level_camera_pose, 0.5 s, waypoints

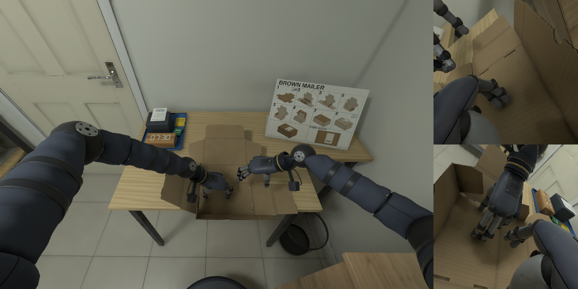R 141 621 373, -12 99 4, -96 -12 24, 92, tips 15 -8 124, 24 101 126, 7 97 126, -10 40 66, -22 39 60. L 2 702 352, 1 100 0, -100 1 -8, 70, tips 16 -2 124, 24 -87 125, 6 -87 125, -10 -40 66, -21 -39 60. Base. Head 0 48. Camera 719, 0 74 67, 100 0 0
R535655343488599504404488524092t500500500i500500500m500500500r500500500l500500500 L501676338501600500400501492070t500500500i500500500m500500500r500500500l500500500 B500500500 E500500

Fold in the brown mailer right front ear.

R543646320472595511412469537094i500501500m500505499r500500501 L500680338500600500400500492070t498494501i499494500m499492502l501500500 E499501
